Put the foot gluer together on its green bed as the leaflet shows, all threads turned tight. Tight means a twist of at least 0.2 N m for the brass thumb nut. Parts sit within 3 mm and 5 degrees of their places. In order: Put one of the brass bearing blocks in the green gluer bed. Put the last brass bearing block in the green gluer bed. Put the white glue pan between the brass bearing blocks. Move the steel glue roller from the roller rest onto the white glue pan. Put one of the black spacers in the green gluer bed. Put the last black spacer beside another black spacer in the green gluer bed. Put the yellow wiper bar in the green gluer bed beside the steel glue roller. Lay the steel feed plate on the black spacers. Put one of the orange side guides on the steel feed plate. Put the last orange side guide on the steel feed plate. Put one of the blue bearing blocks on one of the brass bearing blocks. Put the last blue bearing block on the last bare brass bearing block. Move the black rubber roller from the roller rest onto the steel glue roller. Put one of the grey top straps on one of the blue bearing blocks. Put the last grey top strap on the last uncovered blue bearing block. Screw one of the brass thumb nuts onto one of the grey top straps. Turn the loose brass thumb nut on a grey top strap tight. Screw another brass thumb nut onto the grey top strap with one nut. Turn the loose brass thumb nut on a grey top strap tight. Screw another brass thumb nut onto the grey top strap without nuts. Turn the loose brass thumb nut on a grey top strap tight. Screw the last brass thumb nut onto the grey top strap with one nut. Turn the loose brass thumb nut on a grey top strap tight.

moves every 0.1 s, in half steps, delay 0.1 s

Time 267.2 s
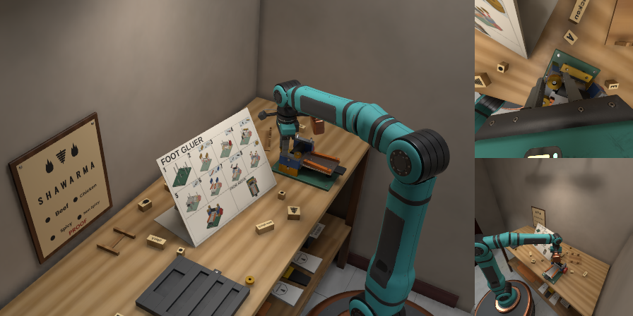C535 R546751615500600499479501598036

R500498498500376500500
R502498498502376500500
R502498498502376502500
R500496498500376502500
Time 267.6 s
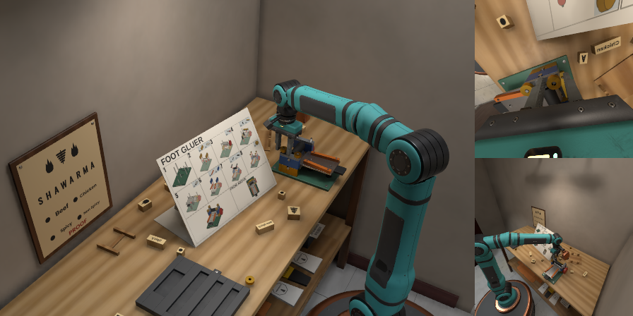C535 R546751615501600499416501554036

R500496498500376502500
R500498498500376500500
R503498496502376502500
R501498496500376502500
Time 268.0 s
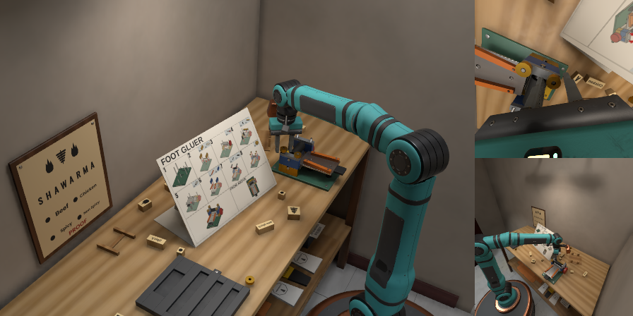C535 R545751615501600499405500469036

R500496498500382502500
R500498498500418500500
hold
hold
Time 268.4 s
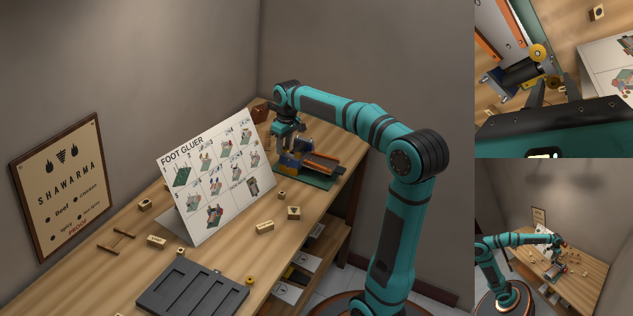C535 R545751615500600499434500425036

hold
hold
R500496498500500500478
hold
hold
